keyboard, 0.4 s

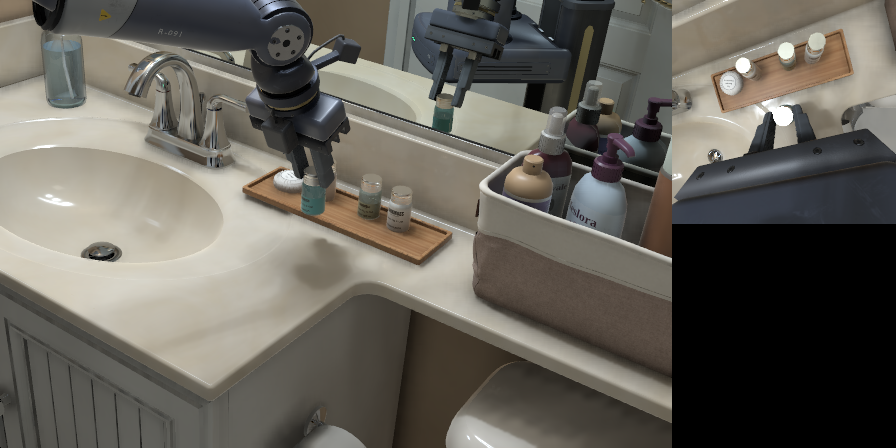R 6 479 957, 24 91 33, 82 0 -58, 28. Camera 578, 4 50 87, 100 -7 0

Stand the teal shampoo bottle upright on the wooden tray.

> d24 f12 w54 x27
